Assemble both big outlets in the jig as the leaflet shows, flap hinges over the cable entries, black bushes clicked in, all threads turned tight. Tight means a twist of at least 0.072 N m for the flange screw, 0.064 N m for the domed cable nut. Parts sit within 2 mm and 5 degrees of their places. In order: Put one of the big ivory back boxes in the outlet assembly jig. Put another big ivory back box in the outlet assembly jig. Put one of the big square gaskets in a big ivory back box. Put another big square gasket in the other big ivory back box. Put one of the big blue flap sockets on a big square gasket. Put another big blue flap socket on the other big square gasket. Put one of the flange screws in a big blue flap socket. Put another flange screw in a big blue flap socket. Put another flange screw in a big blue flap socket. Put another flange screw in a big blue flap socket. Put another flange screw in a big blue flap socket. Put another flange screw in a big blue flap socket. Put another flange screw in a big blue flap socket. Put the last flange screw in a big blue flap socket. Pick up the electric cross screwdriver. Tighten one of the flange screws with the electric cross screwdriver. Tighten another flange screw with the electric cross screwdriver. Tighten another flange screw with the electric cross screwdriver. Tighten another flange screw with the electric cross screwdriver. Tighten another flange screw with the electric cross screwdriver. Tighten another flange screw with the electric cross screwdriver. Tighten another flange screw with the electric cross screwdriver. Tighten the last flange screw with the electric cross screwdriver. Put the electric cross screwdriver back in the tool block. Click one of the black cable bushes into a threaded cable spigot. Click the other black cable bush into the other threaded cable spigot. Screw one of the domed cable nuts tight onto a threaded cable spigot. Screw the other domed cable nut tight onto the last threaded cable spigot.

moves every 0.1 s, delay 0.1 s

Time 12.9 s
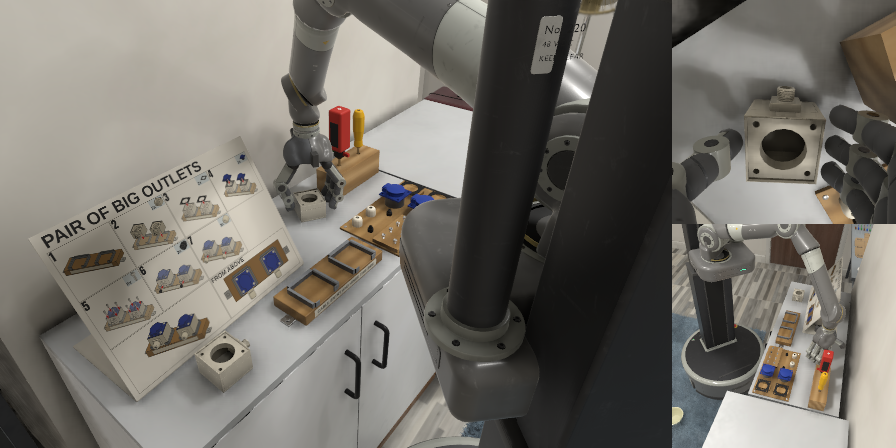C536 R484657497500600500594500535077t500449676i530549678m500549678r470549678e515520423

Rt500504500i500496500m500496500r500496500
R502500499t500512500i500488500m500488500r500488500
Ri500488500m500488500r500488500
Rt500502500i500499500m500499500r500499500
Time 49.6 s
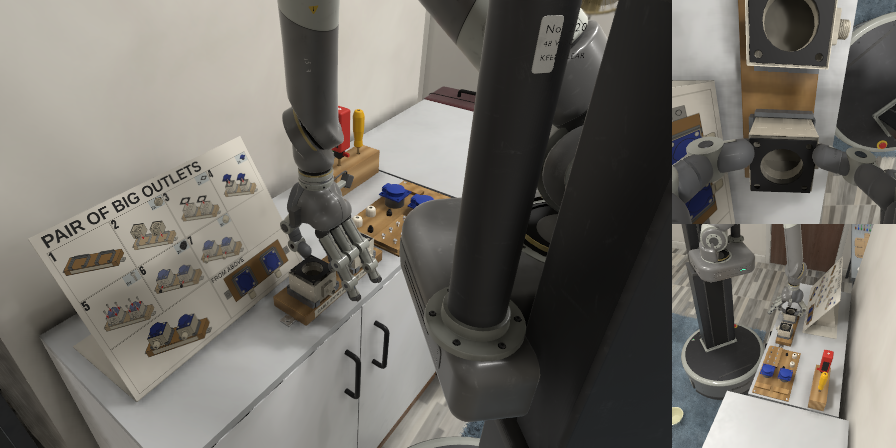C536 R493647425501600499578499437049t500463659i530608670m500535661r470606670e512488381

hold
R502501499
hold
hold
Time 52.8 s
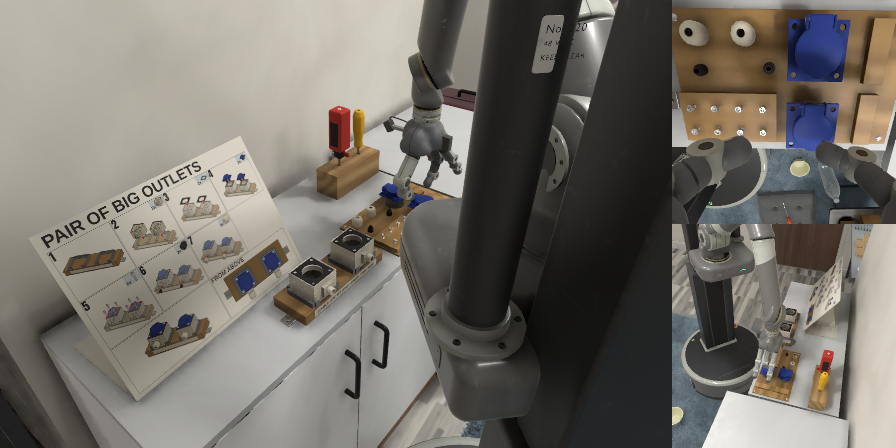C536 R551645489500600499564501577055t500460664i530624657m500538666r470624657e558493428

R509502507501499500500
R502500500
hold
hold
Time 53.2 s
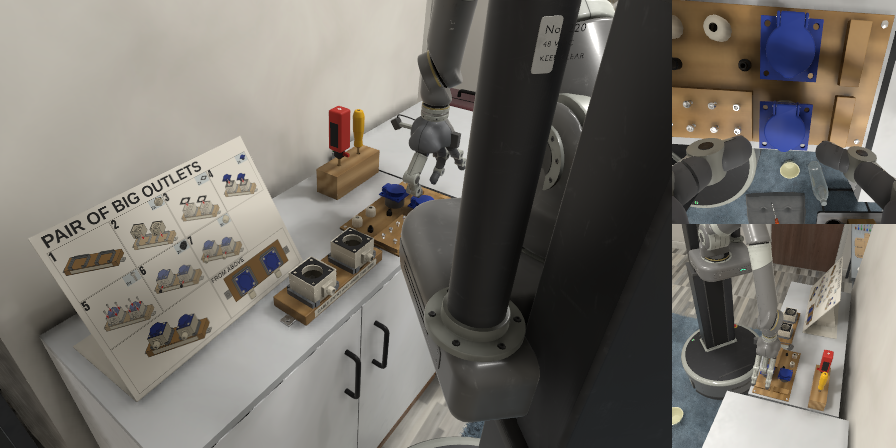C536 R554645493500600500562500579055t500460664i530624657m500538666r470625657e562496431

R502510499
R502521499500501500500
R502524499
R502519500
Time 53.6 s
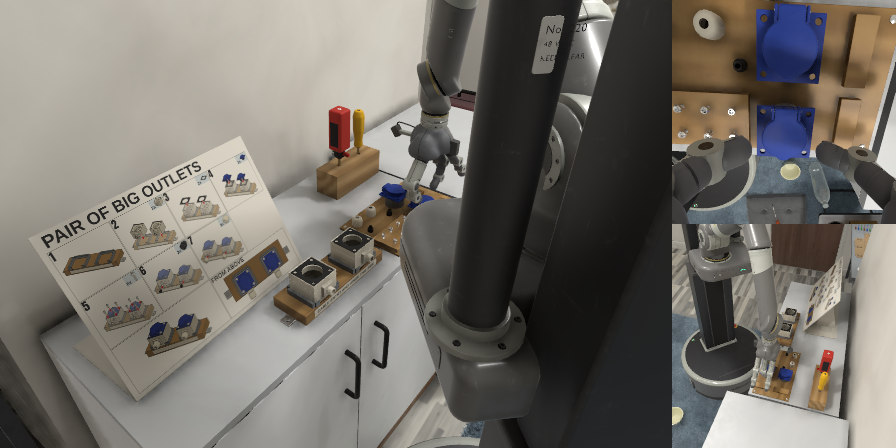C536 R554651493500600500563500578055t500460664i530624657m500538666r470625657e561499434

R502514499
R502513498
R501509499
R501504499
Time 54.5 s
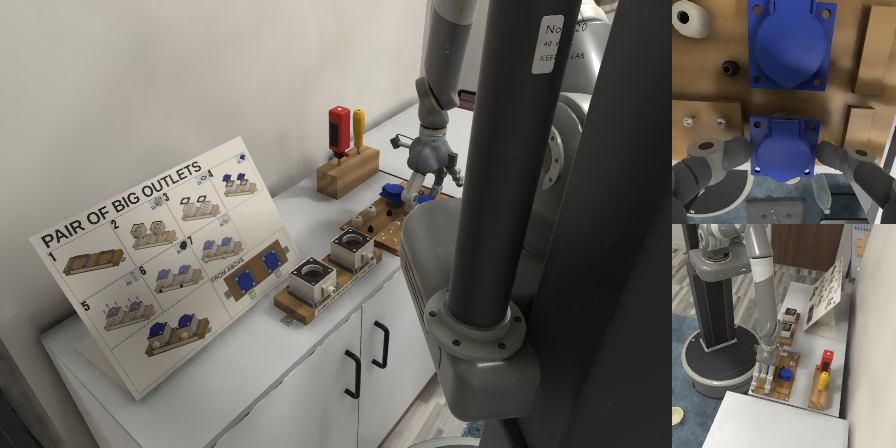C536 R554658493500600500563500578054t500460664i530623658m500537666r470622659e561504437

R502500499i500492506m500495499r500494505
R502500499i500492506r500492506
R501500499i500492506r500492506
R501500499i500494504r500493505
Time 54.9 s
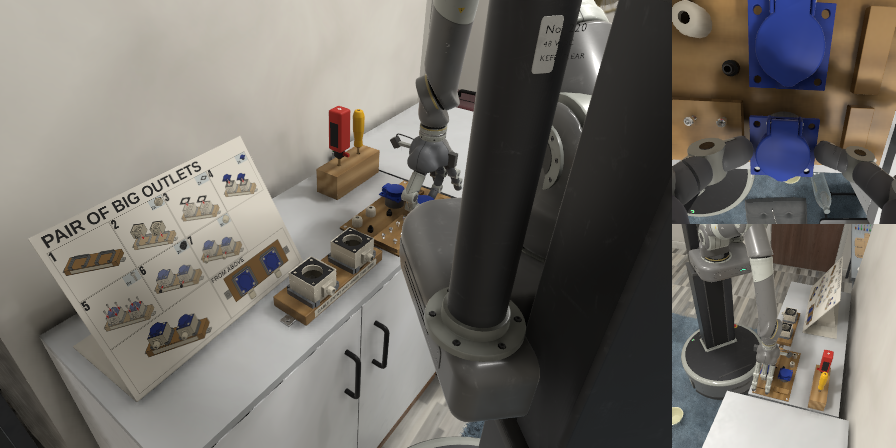C536 R554657493500600500563500578052t500461663i530614666m500537666r470614666e561504437

Ri500496503
hold
R502501499t500502499m500496498
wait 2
R502502499t500502499r500499500
hold
Rm500498499
Rt500502499
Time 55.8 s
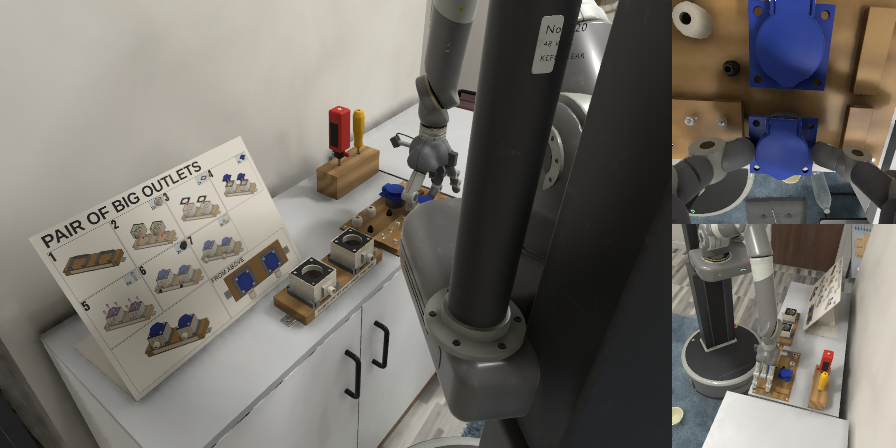C536 R554657493500600500563500578048t500462662i530609669m500534664r470607669e561503437

R502502499
Rt500503498m500497498
R502494499
R502484499
R498472495500496500500i500499500m500496498r500499501e485488489
R493464489500490500500t500504499i500498501m500494498r500497502e485482483
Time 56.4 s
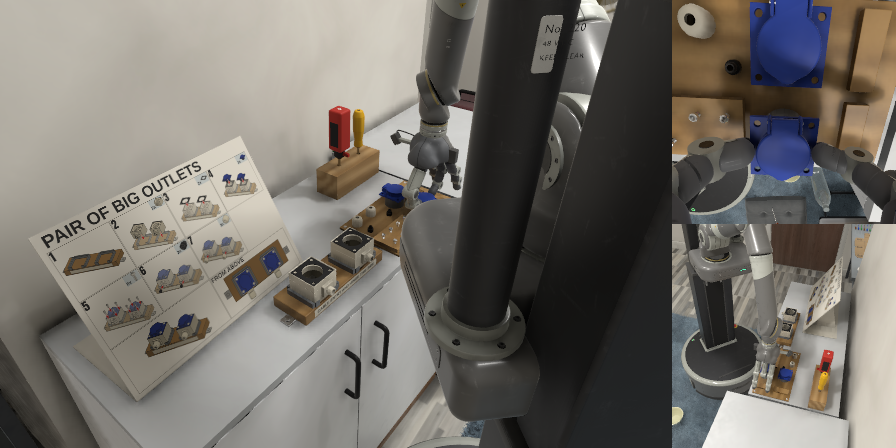C536 R555654493500600500563500578048t500463661i530609669m500534663r470607669e561501435

R485466481500477500500t500504498i500496502r500494503e483480480
R476472471500462500500t500505498i500493504m500493497r500493504e484482480
R473480468499455500500i500492504r500492504e485487484
R474487467499453500500i500493504r500494503e485493489
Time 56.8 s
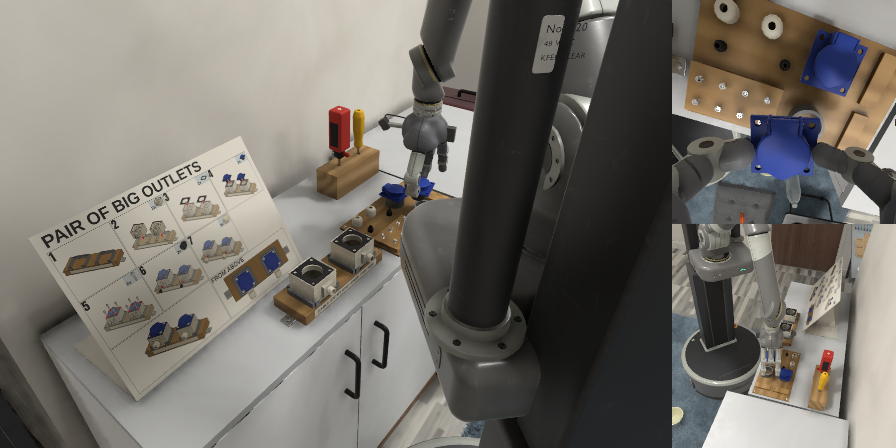C536 R547639485500600501531499595049t500463660i530604672m500535663r470602672e563488425

R474492468499452500500i500494503m500492497r500495502e485496493
R473494468499452500500e484499495
R473495467499452500500
R472496466499452500500
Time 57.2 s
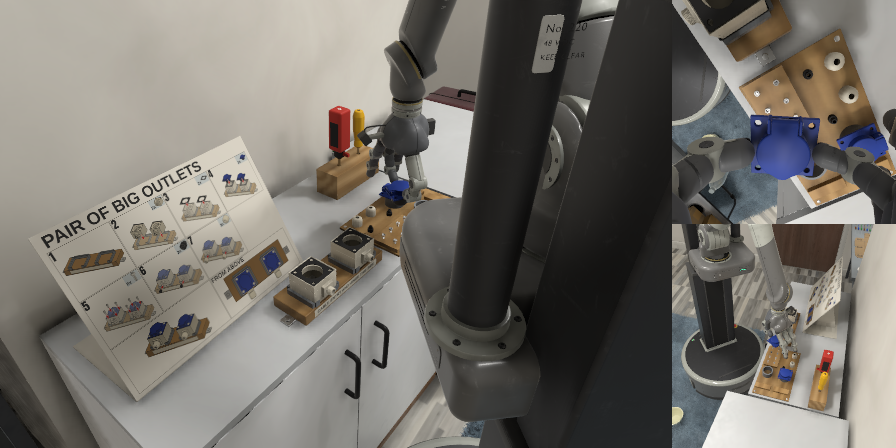C536 R535634470500600501458499591049t500463660i530597676m500535663r470596675e563481417

R472497466500453501500
R471498466500453501500
R471499465500452500500
R471499465500452500500
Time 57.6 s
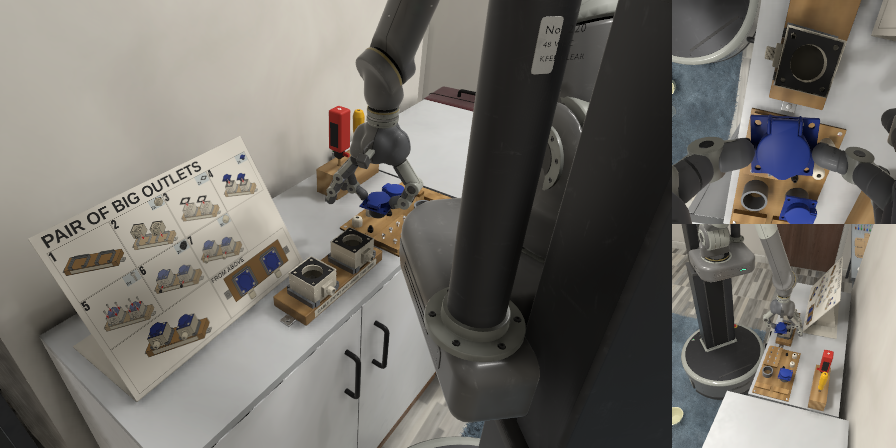C536 R521633455500600501408500538049t500463660i530596676m500535663r470595675e562478412

R471500465500453500500
R472500465500453500500
R469501463500454500500
R465502459500457500500
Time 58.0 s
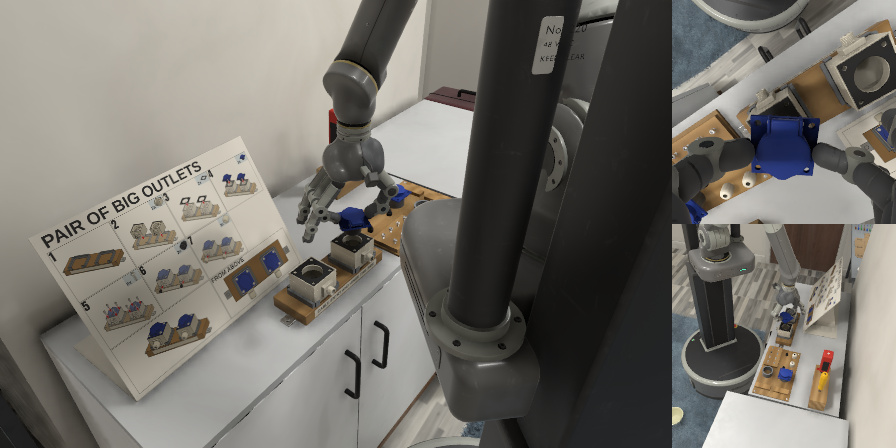C536 R508632440500600501407500464049t500463660i530596676m500535663r470595675e558477410

R465502459499468501500
R469501463499481501500
R481501476500492501500
R493501490
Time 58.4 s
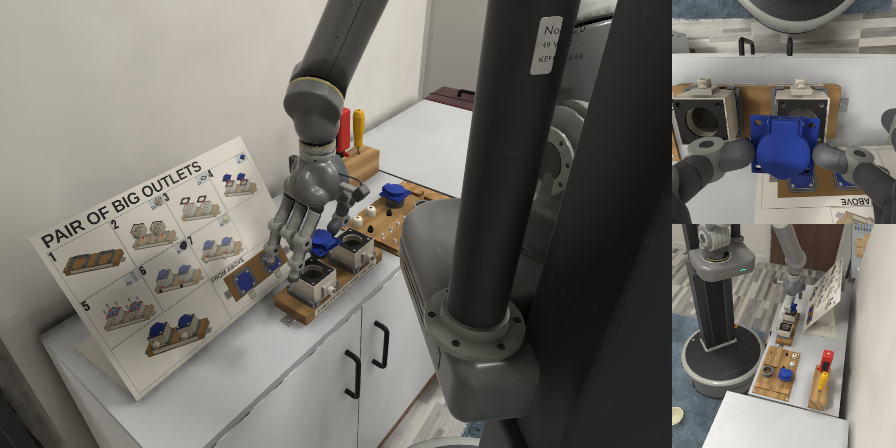C536 R492633423499600501435500424049t500463660i530596676m500535663r470595675e550478408

hold
hold
hold
R501500499500500500500
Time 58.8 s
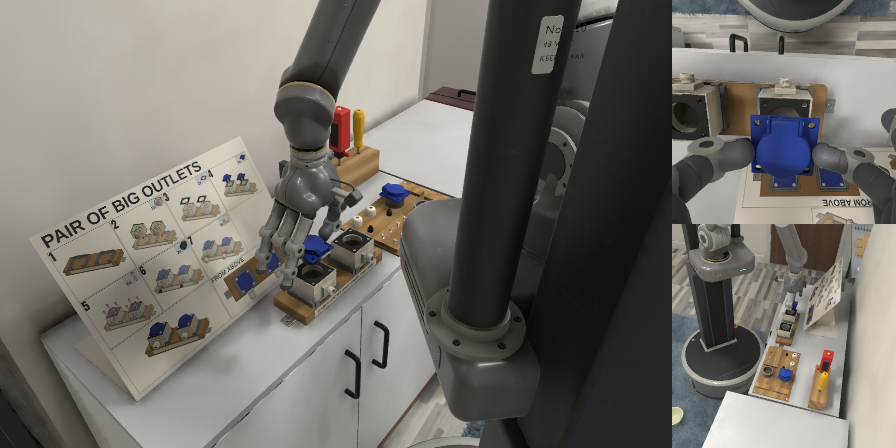C536 R490633420499600501437500423049t500463660i530596676m500535663r470595675e548478407

R502503499
R501513499501499499500
R501520499502499498500
R500519500
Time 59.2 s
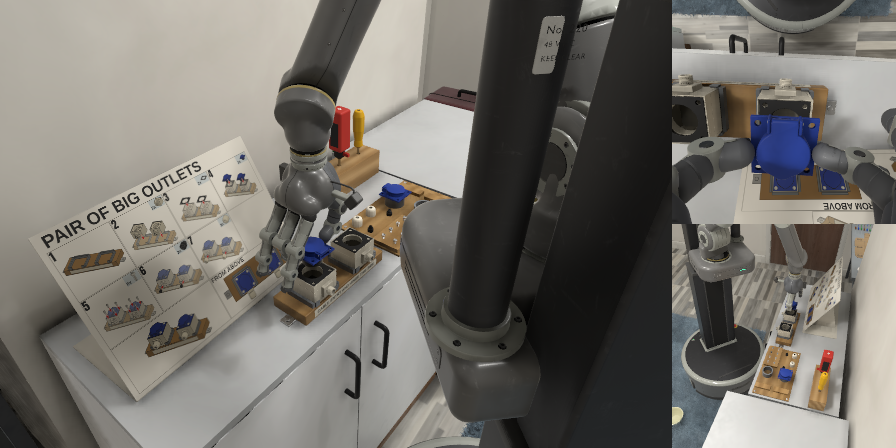C536 R490636420500600501437500422049t500463660i530596676m500535663r470595675e546480408

R502515499
R503515499501500500500
R502516499
R501514499
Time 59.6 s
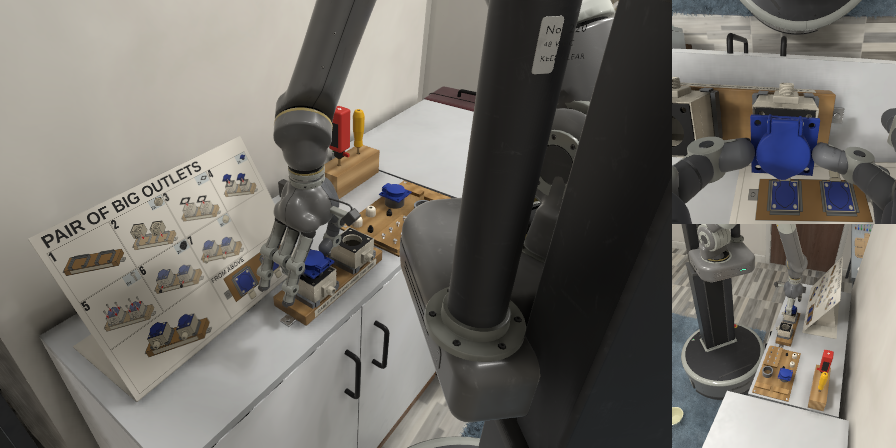C536 R490643420501600502437502422049t500463660i530596676m500535663r470595675e539484410

R502510500
hold
hold
Ri500499500m500493498r500499501
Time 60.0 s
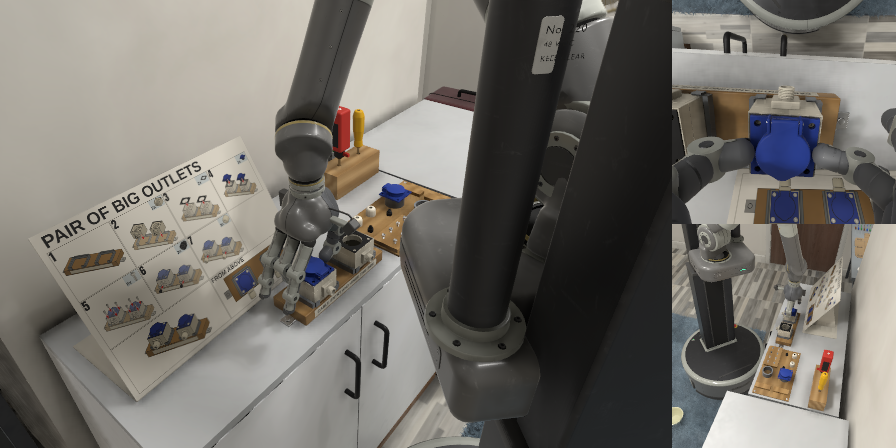C536 R490647420501600502437502422049t500463660i530596676m500535662r470595675e536486410

R501501499t500502499m500497499
R501497499t500500501i500501500m500500501r500500499
R502492499t500498503i500501500m500502503r500500499
R502485499t500498504m500502504
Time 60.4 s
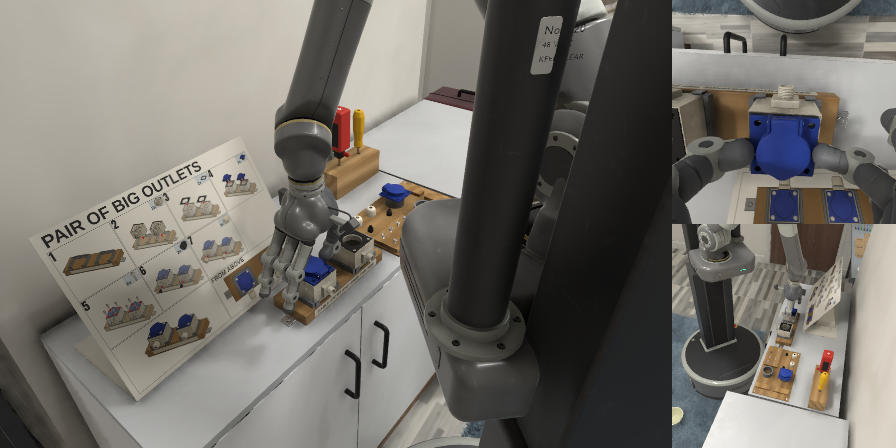C536 R490646420501600502437502422049t500462661i530596676m500535663r470594676e536486410

R503481503i500510494m500502503r500511495
R512488519t500499501i500517490m500502501r500520489
R523497537i500519488r500518490
R530502551i500515490r500513491
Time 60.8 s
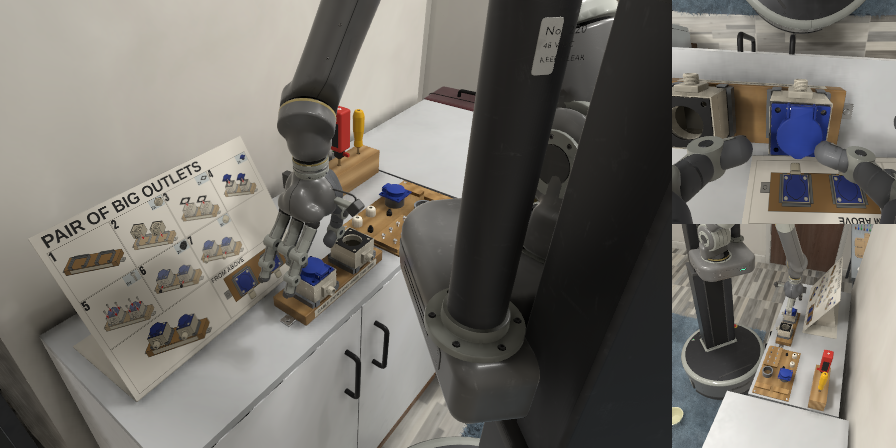C536 R493640426501600503437503422054t500460665i530608669m500538666r470609668e543482410

R534502557t500499499i500512491r500510493
R536501559499500500500i500509493r500508494
R535500559r500506495
R535502560r500504497
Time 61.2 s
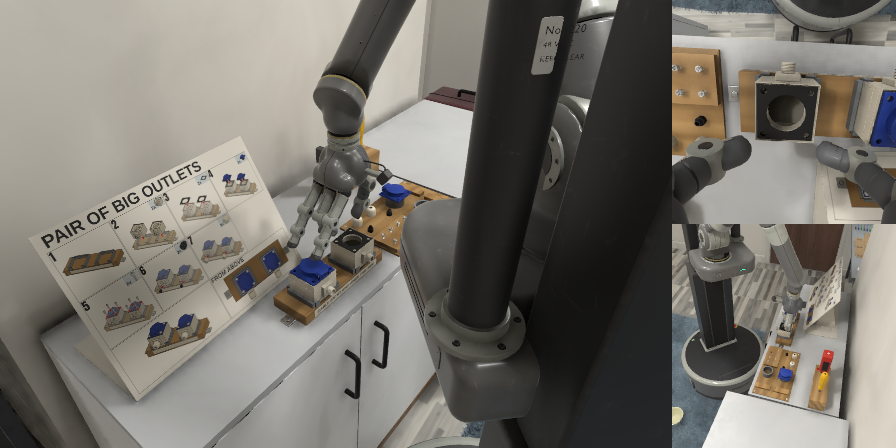C536 R507640451501600501437501422056t500459664i530623658m500538666r470621660e558486421

R535503560
R535505559500500501500
R535507559
R535508558
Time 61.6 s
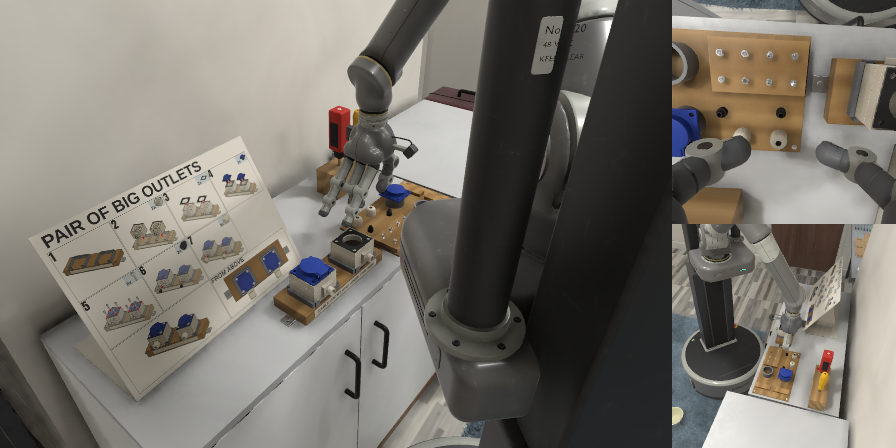C536 R522642478500600500437500422056t500459664i530624657m500538666r470625657e573493431

R533509556
R529508549
R523505539
R513502521
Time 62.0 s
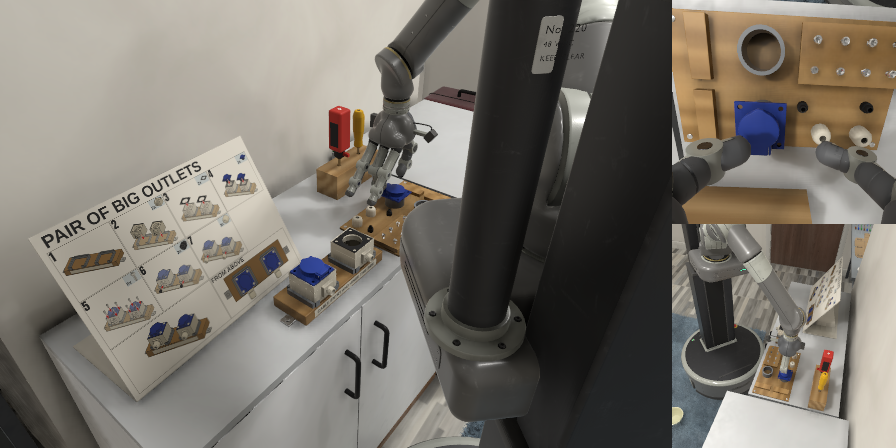C536 R536645502500600500437500422056t500459664i530624657m500538666r470625657e582506439

hold
hold
hold
hold
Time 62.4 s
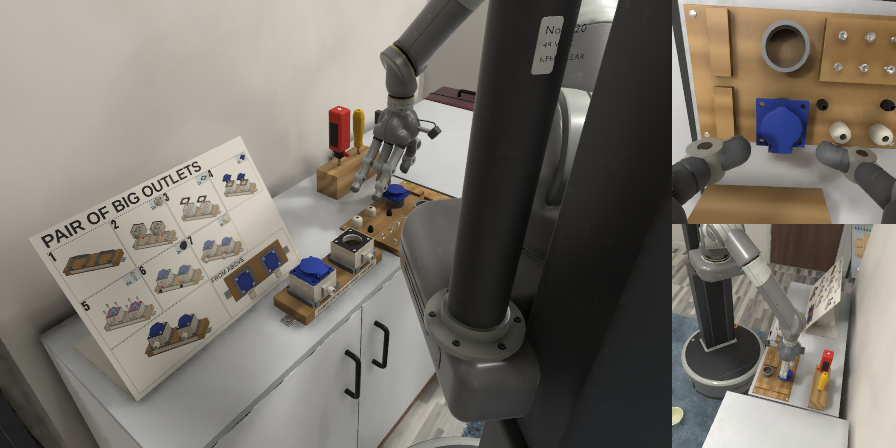C536 R537645506500600500437501422056t500459664i530624657m500538666r470624657e584508441

hold
R501500499
R501500499
R501500499
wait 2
R502512499499499501500
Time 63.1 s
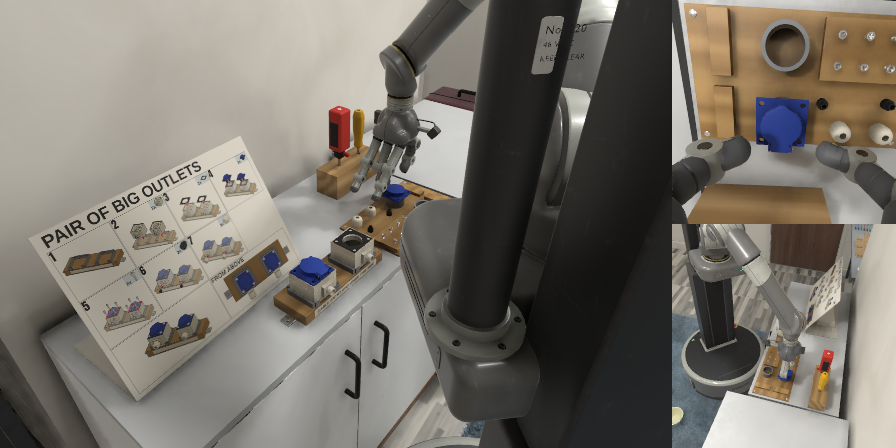C536 R537645506500600501437501422056t500459664i530624657m500538666r470624657e583508441

R503524499
R504525500
R502518499
R502514498
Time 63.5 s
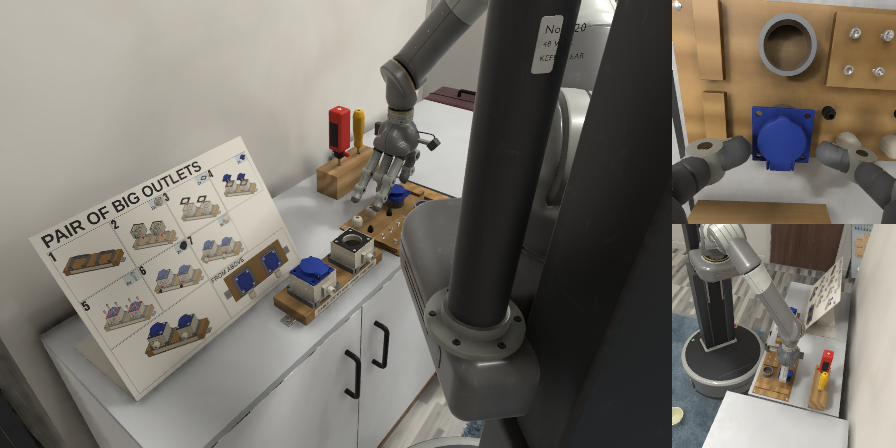C536 R537654506500600499438499421056t500459664i530624657m500538666r470624657e583513444

R502512499
R502508500
hold
hold
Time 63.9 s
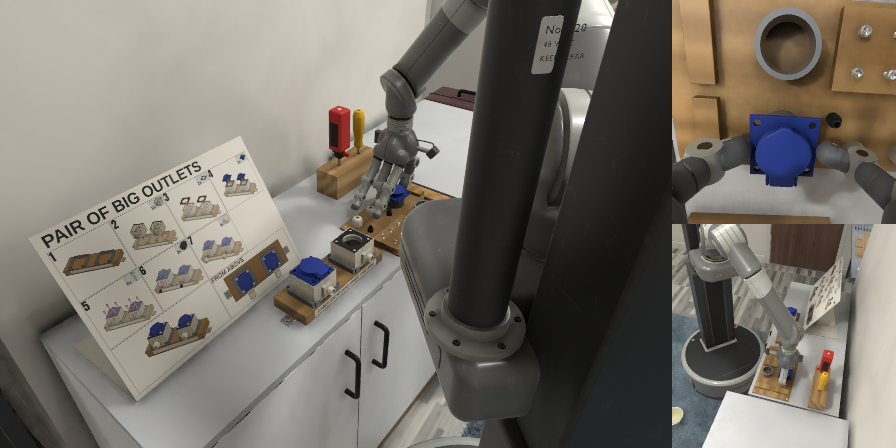C536 R538658506500600500438500422056t500459664i530624657m500539666r470624657e583517445

Rt500502500m500498500
Rt500504499i500498502m500495499r500499501
Rt500505499i500494505m500494499r500496504
R501500499t500504499i500493506r500494505
R501499499i500494505r500494505
Ri500494505r500495504
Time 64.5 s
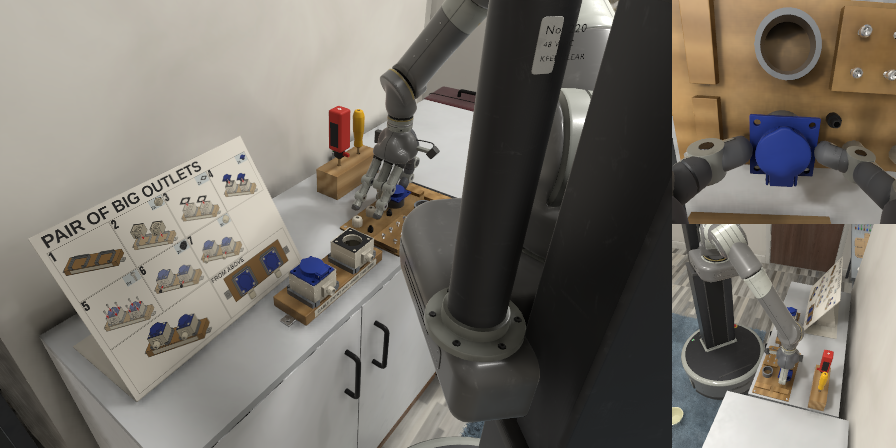C536 R538658506500600500438500422053t500460663i530620661m500537666r470621660e583517445

R502499499r500494504
Ri500498501m500496498
Rr500495503
Ri500501499r500494504
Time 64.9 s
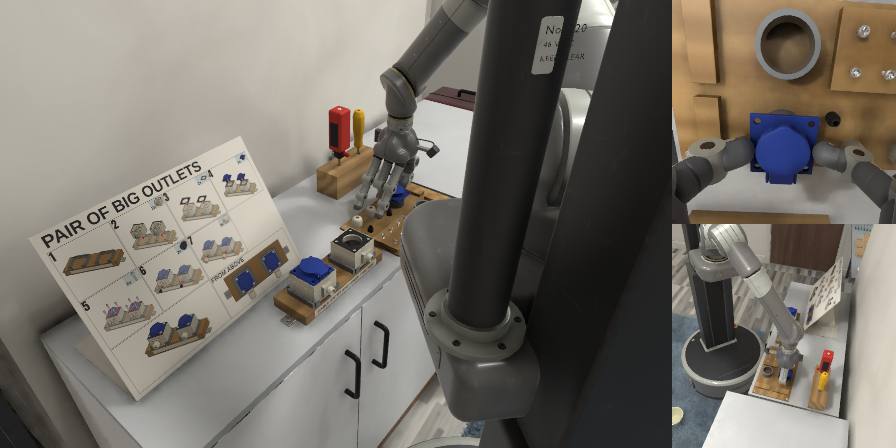C536 R538657506500600500438500421050t500462663i530614666m500535665r470614666e583516445

Rt500502499
Rm500497499
R501500499t500502499
Rt500502499i500504497m500496498r500499501
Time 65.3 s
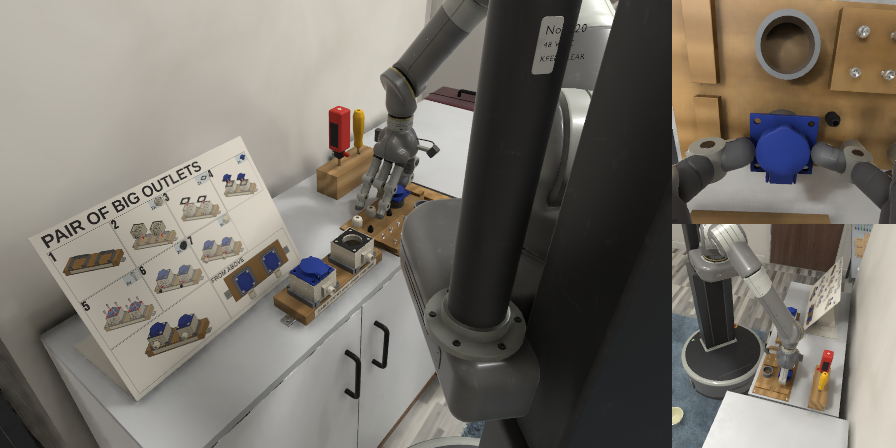C536 R538657506500600500438500422048t500463662i530611668m500534664r470608670e583516445

Rt500503498i500502498r500496502
Rt500504498i500501499m500495497r500495503
Rt500505498i500499500m500494497r500494503
Rr500493503
Ri500501499r500494503
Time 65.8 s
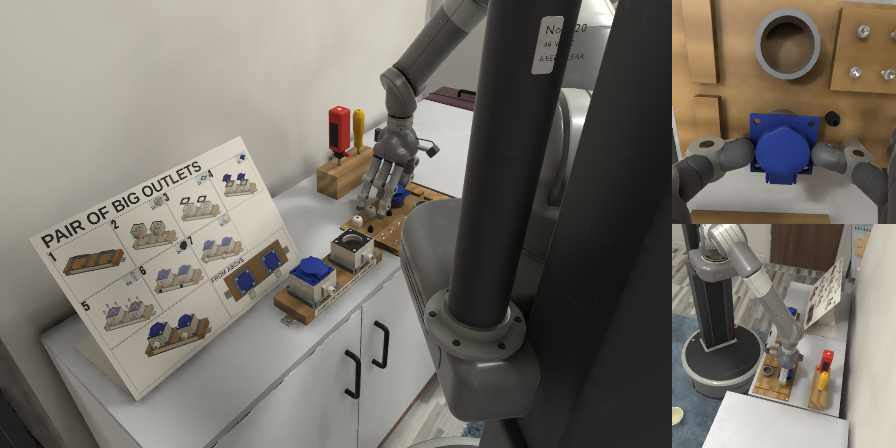C536 R538657506500600500438500422048t500463661i530606671m500534663r470602673e583516445

Rt500505498r500495503
R502498499r500496502
R502490499
R501480498500501500500
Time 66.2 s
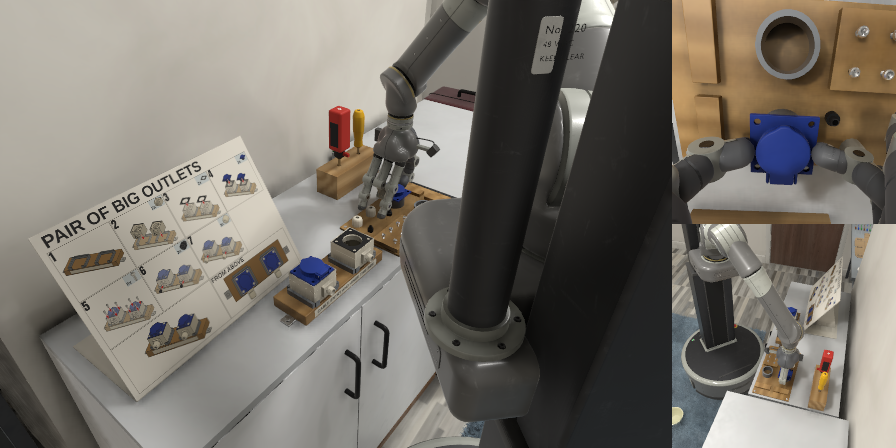C536 R538656506500600500438500421048t500463661i530603673m500534663r470596676e583516445

R499471494500507500500
R497466489500516500500
R494470483500529500500
R491477477500541500500
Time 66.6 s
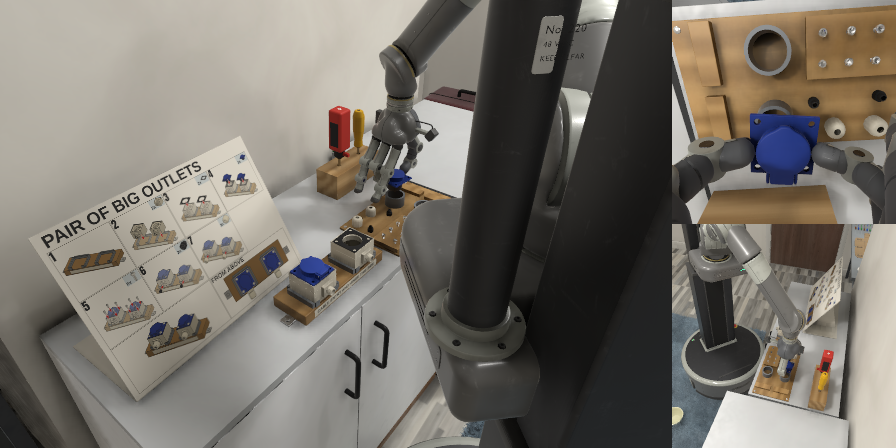C536 R536643503500600500425500434048t500463661i530603673m500534663r470595676e583506440

R490484474500546500500
R490488474500547500500
R490491474499547500500
R490493473499546500500
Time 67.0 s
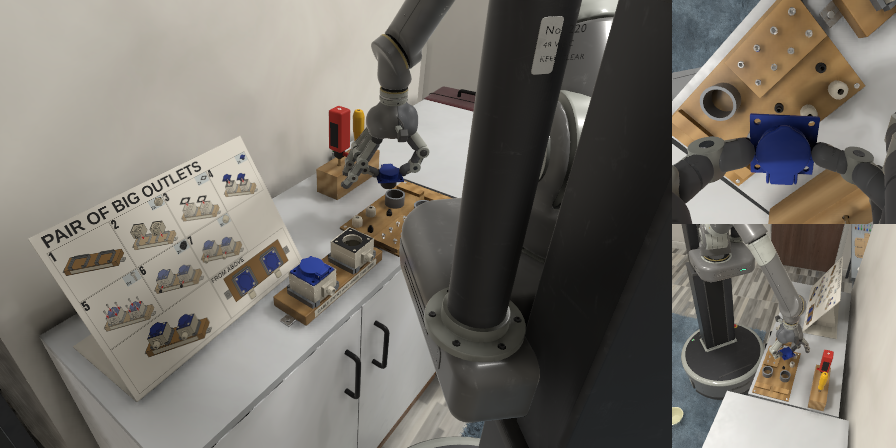C536 R531636491500600501400500500048t500463661i530603673m500534663r470595676e574494431

R489495472499546500500
R489496471500546500500
R489497471500546500500
R489497471500546500500
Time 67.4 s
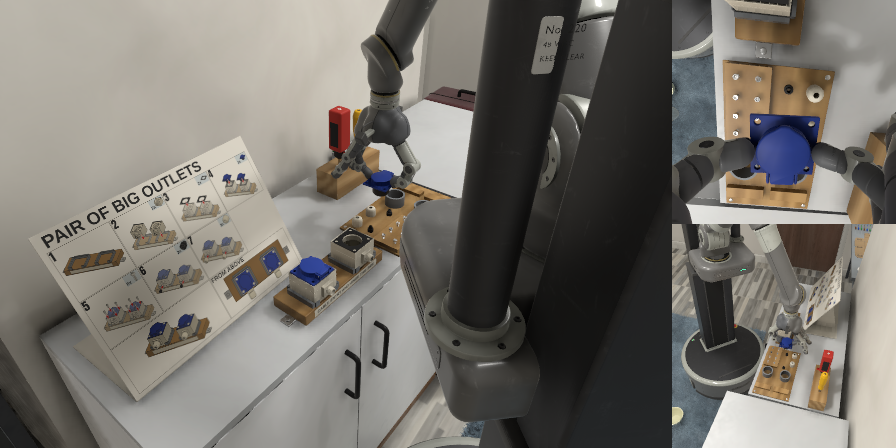C536 R525634479501600500425500566048t500463661i530603673m500534663r470595676e564487423

R489498471499546500500
R488499471499546500500
R488499471500546500500
R489499470500546500500
